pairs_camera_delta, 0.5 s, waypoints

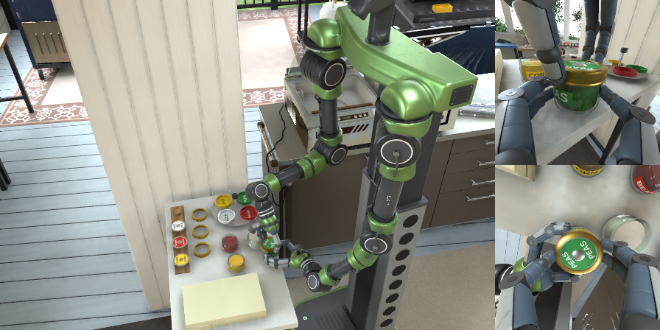R 86 305 1834, 5 78 63, -56 -50 66, 63, tips 0 -39 145, 12 40 146, -12 41 146. L 94 336 1859, -90 -23 36, 43 -59 69, 60, tips 0 39 145, 12 -38 146, -12 -39 146. Base. Camera 2336, -5 -77 -63

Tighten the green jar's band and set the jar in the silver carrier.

R: position x=+0 y=+0 z=-1 rotation rx=+1.3 ry=+19.0 rz=+15.1 grip=-15 thumb thumb_x=+0 thumb_y=+31 thumb_z=-8 index index_x=+0 index_y=-27 index_z=-5 middle middle_x=+0 middle_y=-27 middle_z=-5 | L: position x=+0 y=+0 z=+0 rotation rx=+0.1 ry=+0.0 rz=+0.0 grip=-15 thumb thumb_x=+0 thumb_y=-31 thumb_z=-9 index index_x=+0 index_y=+26 index_z=-5 middle middle_x=+0 middle_y=+26 middle_z=-5
